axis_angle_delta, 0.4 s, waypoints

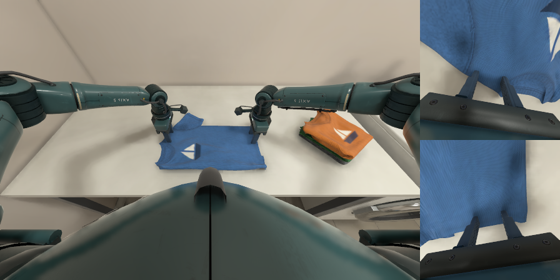R 507 -192 817, -1 -1 -100, 100 0 -1, 46. L 515 184 817, 0 0 -100, -100 -1 0, 46. Base. Head 0 52. Camera 105 0 1306, 62 0 -79, 0 -100 0

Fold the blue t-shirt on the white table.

right position: 0.0 0.0 -0.5
left position: 0.0 0.0 -0.4; rotation: -0.06 -0.94 0.34 0.1
base: 0.0 0.0 0.0
head: 0.0 -0.1
